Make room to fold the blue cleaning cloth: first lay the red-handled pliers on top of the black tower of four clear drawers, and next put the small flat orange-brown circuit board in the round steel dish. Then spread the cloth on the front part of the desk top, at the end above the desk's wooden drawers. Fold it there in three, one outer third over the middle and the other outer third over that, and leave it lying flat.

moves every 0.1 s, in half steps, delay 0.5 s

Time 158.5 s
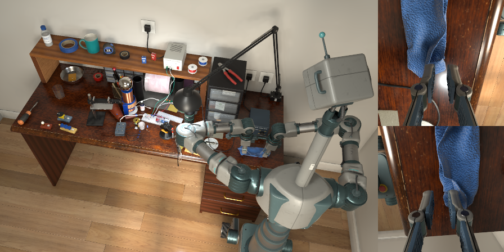C551 R617872506491600505520497598021e697796490 L588872511509600502487504401017e505815490

R502490504495566503509 L504488503494434501510e501496502
R503488505495566503500 L504488503494434501500e501494502
R504488503493564503510 L504488503494434501510e504496503
R504488503492564502500 L504488503494434501500e504498503
R502488504494566501510 L505488502494436501509e504500503
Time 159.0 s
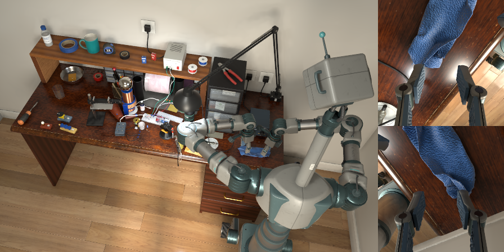C551 R617869507491600502563505578043e698794490 L588869512509600499534495406043e507814491

R502488504495566503500 L504488503494436501500e504498503
R502490504495560503500 L504490503494438501500
R504492503496538502500 L503492501496462502500
L502496499498488501500
hold
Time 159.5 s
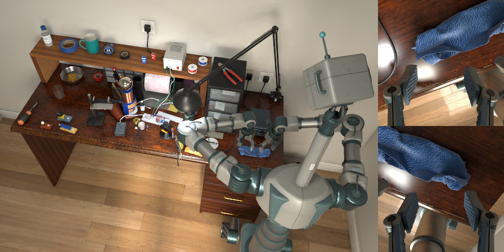C551 R618866509490599502598510519063e698792489 L589866514510599499586491450064e507813492

hold
hold
hold
L503496496
L503494496
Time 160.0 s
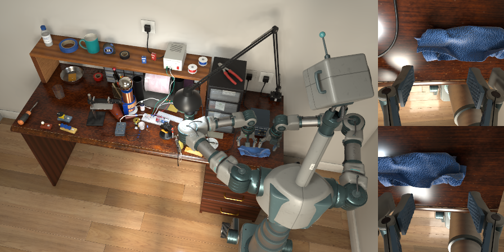C551 R618865510489599502598511483070e698790489 L589865514510599498598490484070e508812492

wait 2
R501498497
hold
R503502507502504499479 L500504504502500499485
R508510527505512497500 L500516518506498499500
R511516541508516498460e488502503 L499524527508498498467
R513520547510520498467e488504503 L499530531508500498500
R511522532510516498484 L498530529508500498487
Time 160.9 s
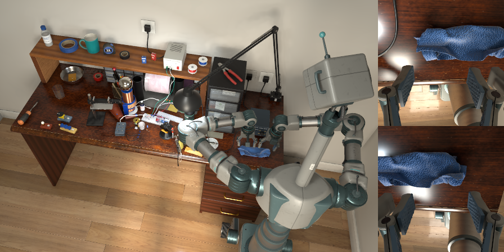C551 R618865510489599502598511484070e698790489 L589865514510599498598490483070e508812492

R504524505506508499500 L499526516506498499500
R499522479 L498526501504498500496
R498516468 L498522490504500500500
R497514466 L498518481
R496512464 L498512477
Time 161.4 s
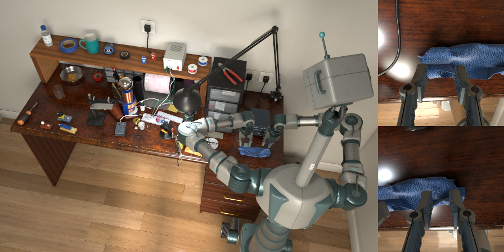C551 R620870519492599509595510472021e697791490 L589871521512599504598489484034e508815492

R497514466 L498510477
R499520474 L498510477
R499522483 L497510479
R500524491e493512503 L498512486
R501518497 L500510491
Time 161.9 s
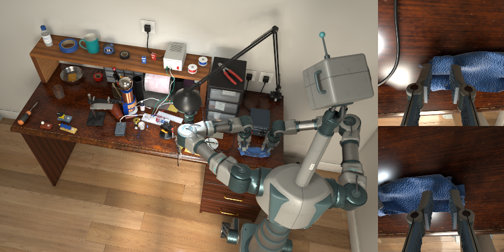C551 R619876513493599511595510470021e696793490 L588878520512599507598489484024e507818491

R501506497 L502504495
hold
hold
R502500499
hold
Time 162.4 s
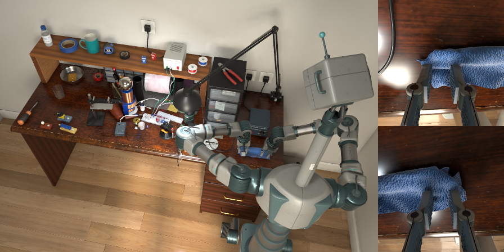C551 R619882509493599511595510470021e695795491 L587882515512599507598489484024e505820489

hold
R501486497 L501484497
R501470497 L501470497500500500503
R501462497 L501462497
R501460497500498500528 L503460496498500501529e500480504
R502456499495490503500 L505452496494500501500e506478508
R500448500490484502540 L506446495490502502535e510478513
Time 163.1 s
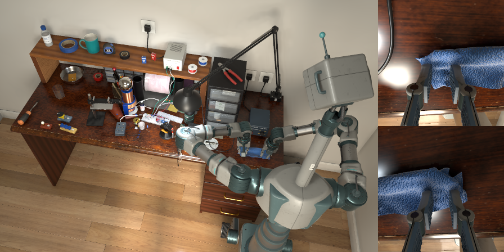C551 R619882509493599511595510470021e695796491 L587882515512599507598489484024e505820489

R500452500490482502540 L506450495490502502500e510480513
R500460500490484502500 L505460496492500502500
R500476500494490501500 L503476496494500501500
R501490497 L502490499
hold
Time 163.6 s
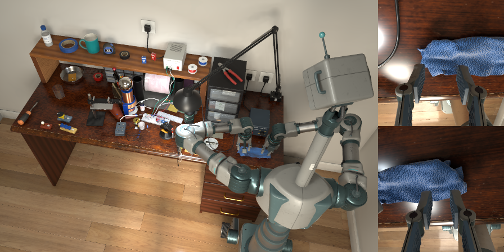C551 R619874508492599510595510472024e697791490 L587874515512599506598489484043e505816489

L501496497
R503496496500498500505 L500494496500502500505
R510484484501492497500 L490484487501508502500
R519472469502486495514 L475472476503514505513
R527458454502478495500e522466485 L461458463503522507500
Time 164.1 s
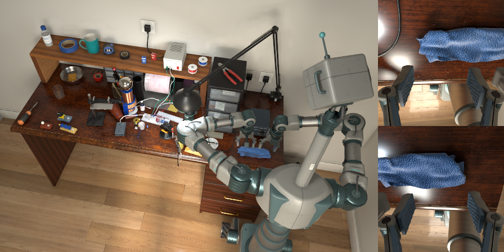C551 R618865509490599501598510483069e699790489 L588865514511599498598489484070e507812491

R535450443501472493522 L453448456503528507510
R536446441500470491500 L453446456502530510500
R533450444499472489519 L453450458502528510506
R528460456498478492500 L462460467502522508500
R519470466497484495500 L473470475501518506500
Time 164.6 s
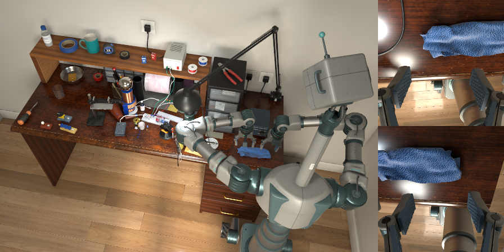C551 R620863507491600501599509488069e700787488 L586863513510600498597490480077e505811489

R511482481498492496500 L487482486
hold
hold
R502498499500500500500
hold
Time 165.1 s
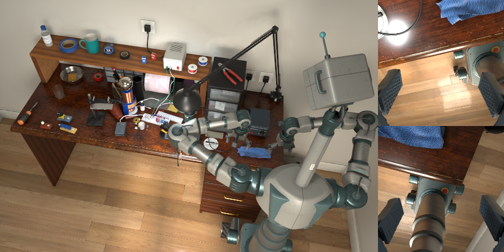C551 R629850492498600501599501514096e707778483 L573849501501600501589499455096e496805480

hold
hold
hold
hold
hold
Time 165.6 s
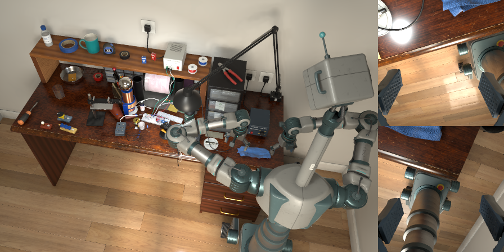C551 R630848490500600500598500518096e708776482 L571848500500600500587500451096e495804479

hold
hold
hold
hold
hold
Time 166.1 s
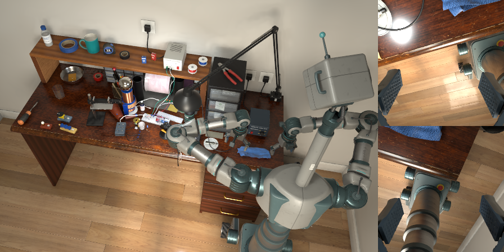C551 R630848490500600500598500518096e708776482 L571848500500600500587500451096e495804479

hold
hold
hold
hold
hold
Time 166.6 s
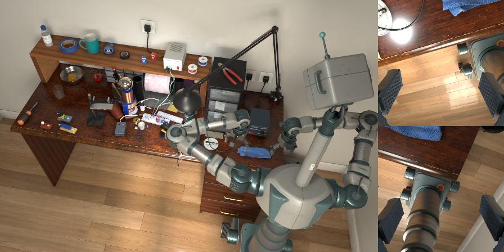C551 R630848490500600500598500518096e708776482 L571848500500600500587500451096e495804479

done
